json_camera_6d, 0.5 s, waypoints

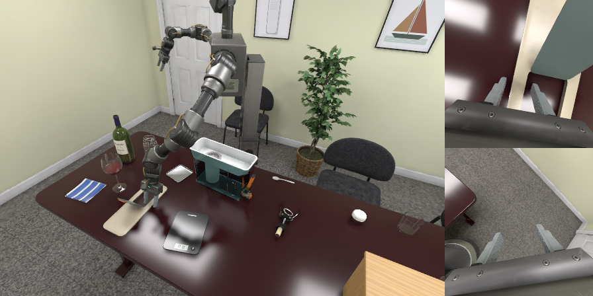R -510 -661 1853, -46 68 57, -43 -73 52, 70. L -387 296 1225, -16 94 29, -91 -26 34, 51. Base. Camera 1722, 2 -82 -57
{"right": {"position": [-0.510, -0.661, 1.853], "rotation": [-0.776, 0.005, -0.631, -0.432, -0.733, 0.525], "gripper": 0.070}, "left": {"position": [-0.387, 0.296, 1.225], "rotation": [-0.393, 0.204, -0.897, -0.905, -0.256, 0.338], "gripper": 0.051}, "base": [0.000, 0.000, 0.000]}

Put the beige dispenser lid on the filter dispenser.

{"right": {"position": [-0.510, -0.661, 1.853], "rotation": [-0.776, 0.005, -0.631, -0.432, -0.733, 0.525], "gripper": 0.070}, "left": {"position": [-0.388, 0.296, 1.225], "rotation": [-0.387, 0.206, -0.899, -0.909, -0.251, 0.334], "gripper": 0.000}, "base": [0.000, 0.000, 0.001]}
